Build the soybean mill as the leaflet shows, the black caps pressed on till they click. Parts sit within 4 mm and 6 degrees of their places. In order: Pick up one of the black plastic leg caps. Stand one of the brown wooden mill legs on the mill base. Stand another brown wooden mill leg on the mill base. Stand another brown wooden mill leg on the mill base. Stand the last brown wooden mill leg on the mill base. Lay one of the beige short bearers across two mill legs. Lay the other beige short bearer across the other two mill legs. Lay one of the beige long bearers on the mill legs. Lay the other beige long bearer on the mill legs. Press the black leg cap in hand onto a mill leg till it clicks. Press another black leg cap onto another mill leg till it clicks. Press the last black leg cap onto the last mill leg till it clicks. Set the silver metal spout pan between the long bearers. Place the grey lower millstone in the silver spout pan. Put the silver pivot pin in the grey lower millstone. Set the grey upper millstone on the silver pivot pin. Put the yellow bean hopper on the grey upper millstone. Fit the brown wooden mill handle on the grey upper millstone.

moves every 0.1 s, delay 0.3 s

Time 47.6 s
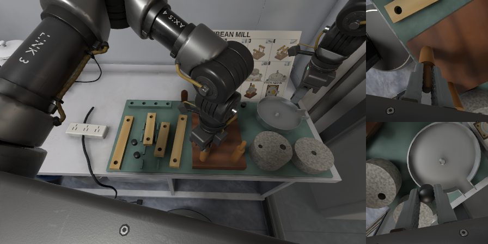C555 R596606351500600500552500585022e617515296 L518620311500600501572500570013e470523336 E512555

L500500500
hold
hold
hold
L500500500500500500513
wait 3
L500498500
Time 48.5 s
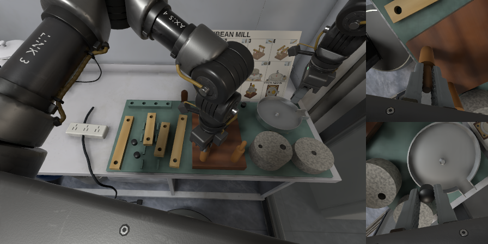C555 R595606351500600500552500585022e617515296 L518620311500600501572500570021e470523336 E512555

L500488500
L499476501500501500503
L494465505500506500500
L486464511500511500507
L475484523500514500500
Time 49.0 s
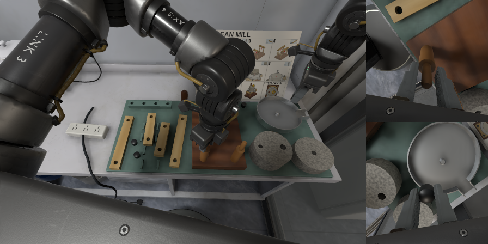C555 R595606351499600500552500585022e617515296 L518615311500600501572500569026e468520336 E512555

L465508532500515500503
L460524537499515500500e458514514
L459526538500515500503e458516512
L461526537500515500500e460517510
L461525535500516501504
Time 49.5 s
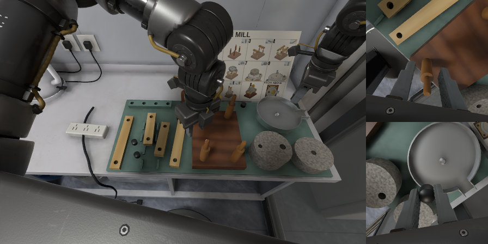C555 R595606351499600500552500585022e617515296 L505611323500600500586500551036e451516339 E512555

L460525536500516501500
L460525537501516500503
L460526537501515500500
L460526537501515500503
L461525536500515500500
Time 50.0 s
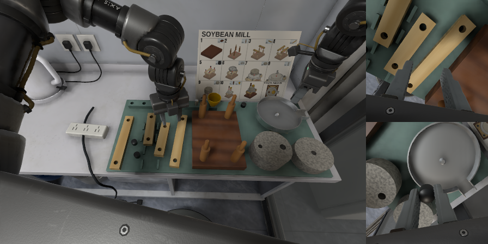C555 R595606351499600500552500585022e617515296 L485624341500600500596500526046e432525343 E512555

L464523534500514500500e476514499
L473522525500511500500e484510499
L484518515501507500500
L493512506
L498504502
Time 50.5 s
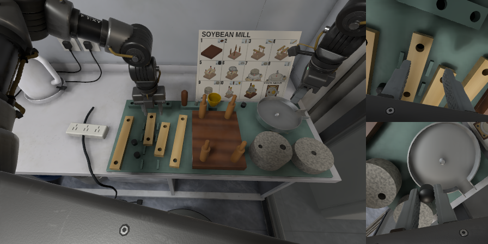C555 R596606351500600500552500585022e617515296 L467637358500600499600500503049e419533343 E512555

hold
hold
hold
L500507500
L500515500
L500519500
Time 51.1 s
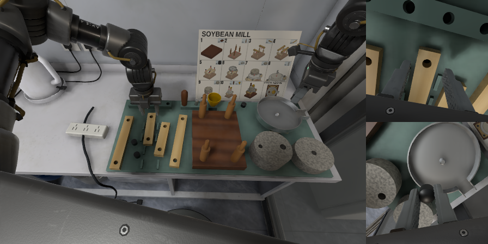C555 R595606351500600500552500585022e617515296 L465640360500600500600500500049e418535343 E512555

L500518500
L500513500
L500508499
L500503499
L500501500
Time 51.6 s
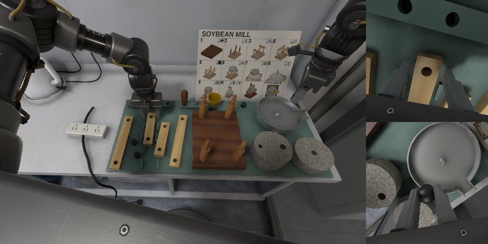C555 R595606351500600500552500585022e617515296 L465647360500600500600500500049e419541344 E512555

hold
L500500500500500500460
L500500499500500500460
L500500499500500500460
L500500500500500500464
hold
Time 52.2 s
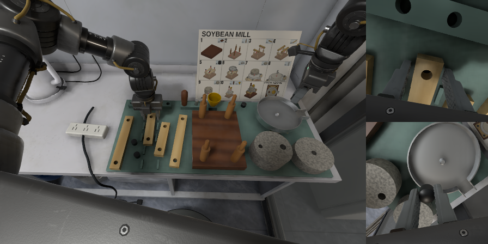C555 R595606351500600500552500585022e617515296 L465648360500600500600500500036e419541344 E512555

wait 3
L500487500
L500473500500499500500
L501456500500494500500
L502447499499487500500e493466493
L508442499499476500500e497462492
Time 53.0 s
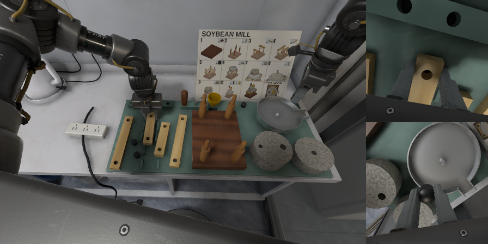C555 R595606351500600500552500585022e617515296 L465643360500600500600500501035e418538343 E512555

L515444499499467500500e506466493
L527450499500462500500e517472496
L536456499500461500500
L545464499499461500500
L550471499499463500500
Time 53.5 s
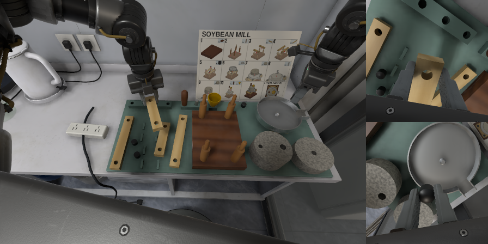C555 R596606351500600500552500585022e617515296 L471617360501600500591499542035e418522340 E512555

L554477498499465500500e552484497
L556480498500467500500e555484494
L557481498500467500500e557485491
L556484498500467500500e554490489
L550496499500470500500e549502492
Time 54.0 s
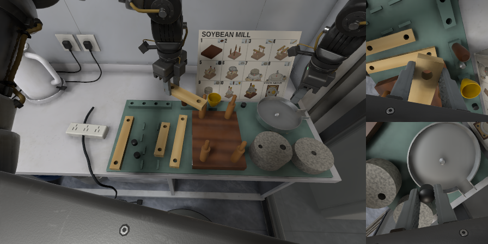C555 R595606351500600500552500585022e617515296 L496603359500600500548500588035e441514339 E512555

L542509499501474500500e541512495
L527519499500484499500
L512521500500493499500
L502514500
L499506500
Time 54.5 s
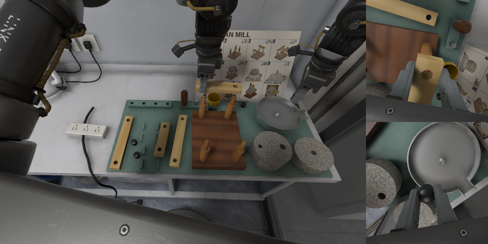C555 R595606351499600500552500585022e617515296 L518603358499600500503500600035e463516336 E512555

hold
hold
hold
L500501500
L500503500500501500500
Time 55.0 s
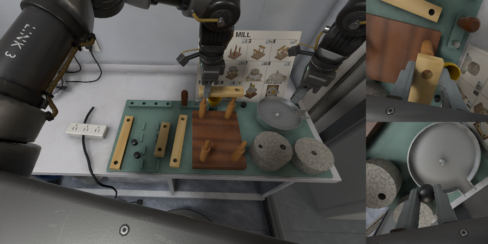C555 R595606351499600500552500585022e617515296 L519606359500600500502500600035e464519337 E512555

L500505499
L500506499
L500506500
L500506500
L500506500
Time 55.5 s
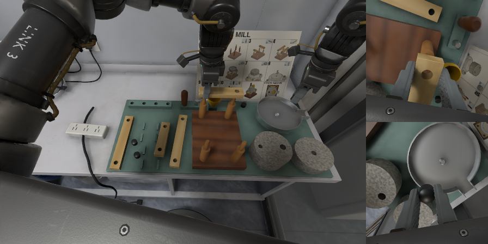C555 R595606351500600500552500585022e617515296 L519608358500600500503500600035e464520337 E512555

L500506500
L500506500
L500506500
L500506500
L500506500
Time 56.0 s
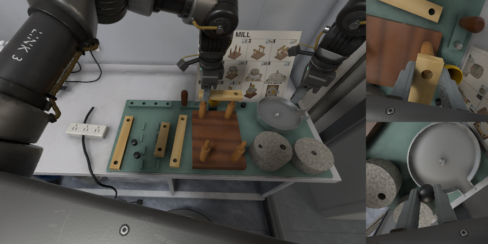C555 R595606351500600500552500585022e617515296 L519611359500600500503500600035e464522338 E512555

L499506500
L499506500
L500505500
L500505499
L500506499
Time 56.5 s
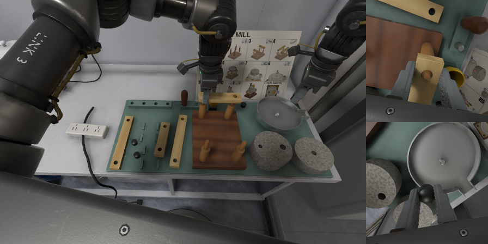C555 R595606351500600500552500585022e617515296 L519615359500600500503500600035e464524339 E512555

L500506500
L500506500
L500506500
L500506500
L500505500
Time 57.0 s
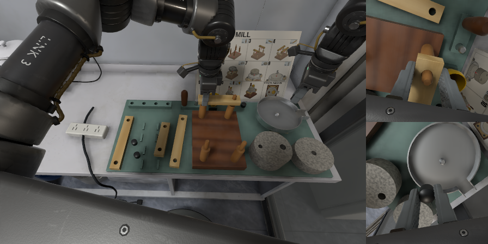C555 R595606351500600500552500585022e617515296 L519618359500600500503500600035e465526339 E512555

L500506500
L500505499
hold
hold
hold
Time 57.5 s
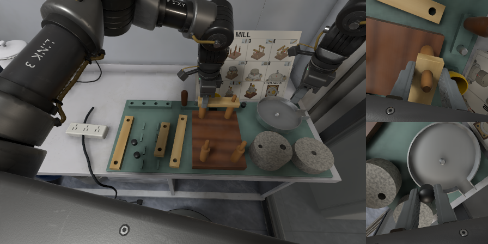C555 R595606351500600500552500585022e617515296 L519620359500600500503500600035e465528339 E512555

L500500500500500500500
hold
hold
hold
L500500500500500500513
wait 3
L500496500
L500486499
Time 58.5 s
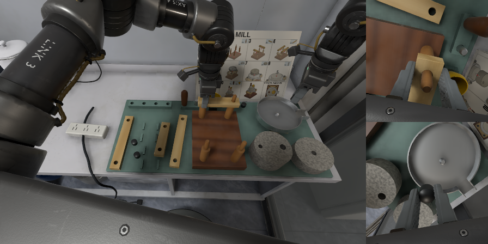C555 R595606351500600500552500585022e617515296 L519620359500600500503500600048e465528339 E512555

L499473499500504500500
L497459498499515499500
L494453495499527499500
L488460490499535499500
L481475484499539499500e478471494
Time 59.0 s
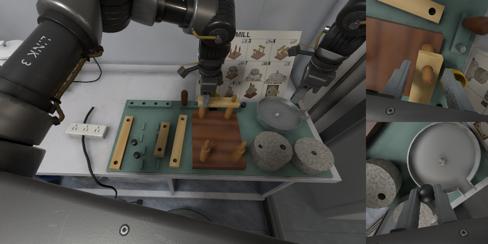C555 R595606351499600500552500585022e617515296 L519613358500600500507500600048e464522338 E512555

L472496478498540499500e470481499
L466513474498539499500
L463526472498536499500
L463532472498534499500
L463535471498532500500
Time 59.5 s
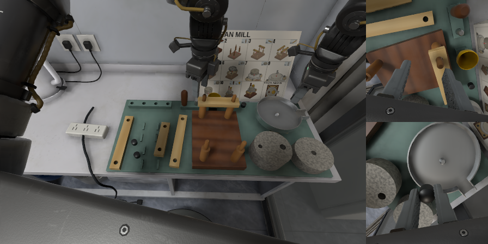C555 R595606351499600500552500585022e617515296 L510601351501600498564501577048e451510337 E512555

L463536471498531500500
L463536471499531499500
L464537471499531499500e480519507
L466537474499531499500e485520506
L472535478498526499500
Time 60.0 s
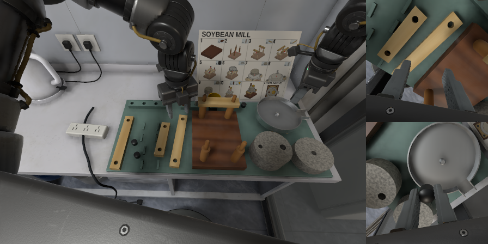C555 R595606351499600500552500585022e617515296 L492618337500600494595502530048e438517341 E512555

L482530486499516500500
L491523493
L497513498
hold
hold
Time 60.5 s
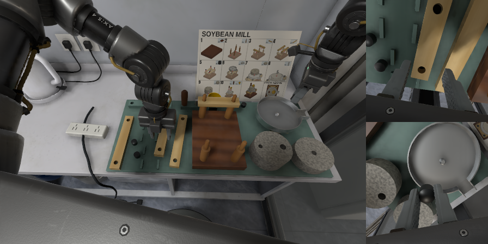C555 R596606351500600500552500585022e617515296 L479634326499600493599500489048e433527343 E512555

hold
L501508499500499499500e495513503
L501517499500499498500e493525504
L500522500e495529504
L500520500e499520503
